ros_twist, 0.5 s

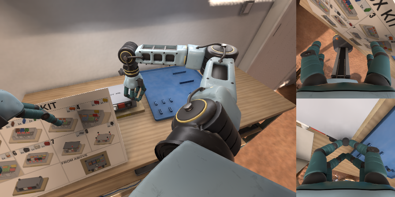R 376 -428 97, -8 2 -100, -18 -98 0, 11, tips 19 -13 130, 19 14 130, -19 5 127, -19 -5 127. L 409 -52 266, 0 0 -100, 0 -100 0, 112, tips 19 66 131, 19 -66 131, -19 -66 131, -19 66 131. Base. Head -59 45. Camera 95 -72 544, 36 -60 -71, -86 -51 0

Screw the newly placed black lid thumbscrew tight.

right_twist: {linear: {x: 0.032, y: 0.021, z: 0.000}, angular: {x: 0.00, y: 0.01, z: -2.16}}
right_gripper: {position: 0.000}
right_thumb: {thumb_x: 0.000, thumb_y: -0.002, thumb_z: 0.002}
right_index: {index_x: 0.000, index_y: 0.002, index_z: 0.002}
right_middle: {middle_x: 0.000, middle_y: 0.002, middle_z: 0.002}
right_ring: {ring_x: 0.000, ring_y: 0.000, ring_z: 0.000}
left_twist: {linear: {x: 0.000, y: 0.000, z: 0.000}, angular: {x: 0.00, y: 0.00, z: 0.00}}
left_gripper: {position: 0.112}
left_thumb: {thumb_x: 0.000, thumb_y: 0.000, thumb_z: 0.000}
left_index: {index_x: 0.000, index_y: 0.000, index_z: 0.000}
left_middle: {middle_x: 0.000, middle_y: 0.000, middle_z: 0.000}
left_ring: {ring_x: 0.000, ring_y: 0.000, ring_z: 0.000}
cmd_vel: {linear: {x: 0.000, y: 0.000}, angular: {z: 0.000}}
head: {pan: 0.00, tilt: 0.00}
